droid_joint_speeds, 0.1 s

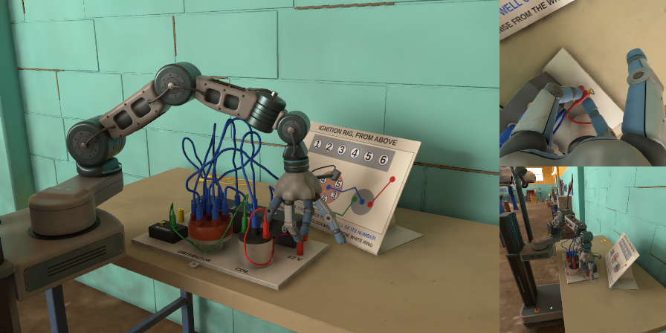R joints -25 86 50 67 3 59 109, 452 -382 55, 1 -7 -100, -99 -13 0, 8, tips 0 -14 157, 103 0 153, 0 13 157, -104 0 153. Torso joints 575. Base. Camera -455 -994 529, 73 62 -27, 64 -77 -2

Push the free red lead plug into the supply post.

[0.75, -0.54, 0.23, -0.41, -0.54, 0.81, 0.25, 1.00, 0.000, 0.000, 0.000, 0.028, 0.000, -0.016, 0.000, 0.000, 0.000, -0.030, 0.000, -0.013, -0.001, 0.000, 0.000, 0.00]
